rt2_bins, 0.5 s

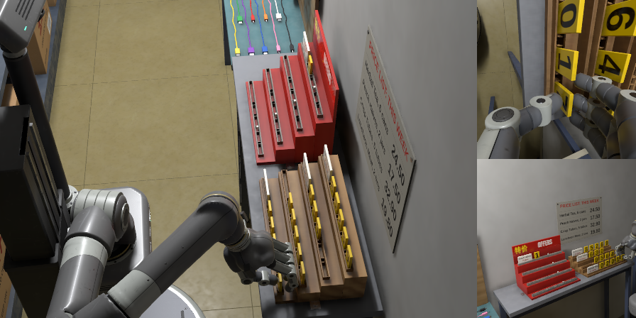R 451 -191 53, 43 -2 -90, 90 -4 43, 11, tips 0 -4 172, 30 31 178, 0 30 178, -30 31 178. Camera 291 -1091 1448, 7 68 -73, 99 -12 -2

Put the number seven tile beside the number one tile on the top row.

0 127 129 128 128 128 128 255 128 136 123 128 128 128 128 125 128 128 128 128
